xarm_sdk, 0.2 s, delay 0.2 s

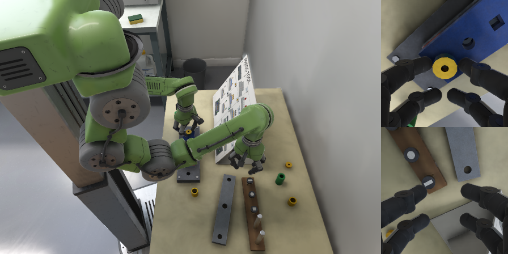R 409 -220 151, 0 0 -100, -69 73 0, 35, tips 18 -26 146, 18 25 146, -18 25 146, -18 -26 147. L 275 67 80, -3 6 -100, -88 -48 0, 27, tips 18 22 147, 18 -21 147, -18 -10 143, -18 11 143. Base. Camera 113 -603 927, 17 62 -77, 94 -32 -5
right.set_servo_cartesian([408.6, -220.2, 151.0, 179.8, -0.2, -136.5])
right.set_gripper_position(234)
right.move_thumb(18.2, -25.5, 146.1)
right.move_index(18.4, 25.2, 146.4)
right.move_middle(-18.4, 25.0, 146.3)
right.move_ring(-18.4, -25.5, 146.8)
left.set_servo_cartesian([275.3, 67.4, 79.9, -179.7, 4.0, -61.2])
left.set_gripper_position(181)
left.move_thumb(18.3, 21.9, 146.6)
left.move_index(18.4, -21.0, 146.7)
left.move_middle(-18.4, -10.2, 142.9)
left.move_ring(-18.4, 11.0, 143.1)
base.move(0.0, 0.0, 0.0)

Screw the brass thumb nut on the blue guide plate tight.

right.set_servo_cartesian([408.7, -219.9, 150.9, 179.8, -0.2, -136.5])
right.set_gripper_position(233)
right.move_thumb(18.2, -25.6, 146.1)
right.move_index(18.4, 25.3, 146.3)
right.move_middle(-18.4, 25.1, 146.3)
right.move_ring(-18.4, -25.0, 146.0)
left.set_servo_cartesian([266.8, 55.7, 79.3, -179.8, 4.0, -10.2])
left.set_gripper_position(215)
left.move_thumb(18.3, 23.9, 146.6)
left.move_index(18.4, -24.4, 146.7)
left.move_middle(-18.4, -22.2, 145.9)
left.move_ring(-18.4, 23.2, 146.7)
